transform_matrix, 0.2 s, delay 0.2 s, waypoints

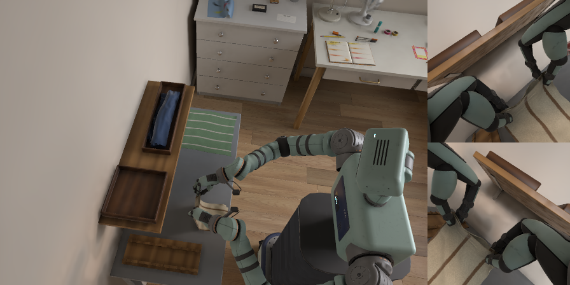R 600 -76 936, 40 27 -87, 88 14 45, 0, tips 14 27 104, 18 37 104, 5 38 105. L 602 13 938, 40 -29 -87, -87 17 -45, 0, tips 13 -24 104, 18 -37 104, 3 -36 105. Base. Camera 517 456 2111, 3 -55 -83, -99 -11 4
right matrix: -0.245 0.881 0.405 0.600 0.952 0.140 0.271 -0.076 0.182 0.452 -0.873 0.936; gripper: 0.000; thumb: 0.014 0.027 0.104; index: 0.018 0.037 0.104; middle: 0.005 0.038 0.105
left matrix: -0.282 -0.874 0.396 0.602 -0.941 0.172 -0.290 0.013 0.185 -0.454 -0.871 0.938; gripper: 0.000; thumb: 0.013 -0.024 0.104; index: 0.018 -0.037 0.104; middle: 0.003 -0.036 0.105
base: 0.000 0.000 0.000

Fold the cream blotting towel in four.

right matrix: -0.236 0.901 0.363 0.578 0.954 0.145 0.262 -0.076 0.183 0.409 -0.894 0.954; thumb: 0.014 0.043 0.099; index: 0.016 0.028 0.099; middle: 0.004 0.032 0.102
left matrix: -0.272 -0.896 0.352 0.581 -0.943 0.176 -0.283 0.014 0.191 -0.409 -0.892 0.956; thumb: 0.013 -0.032 0.102; index: 0.016 -0.032 0.101; middle: 0.004 -0.034 0.103
